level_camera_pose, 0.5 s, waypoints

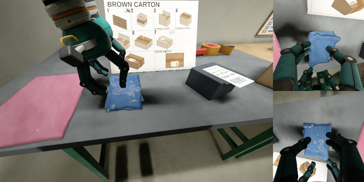R -68 162 211, 26 96 4, -96 26 -12, 40, tips 0 -29 145, 12 28 146, -12 28 147. L -86 160 315, 25 97 3, 96 -25 12, 40, tips 0 29 145, 12 -28 147, -12 -28 147. Base. Head -7 40. Camera 236, 0 65 76, 100 0 0
R483541303526596504404526488040t500500500i500500500m500500500 L479540329525597503596475512040t500500500i500500500m500500500 B500500500 E500500

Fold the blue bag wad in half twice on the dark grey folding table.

R483537303526596504404526488040 L459522327522598501597478493040 E501500
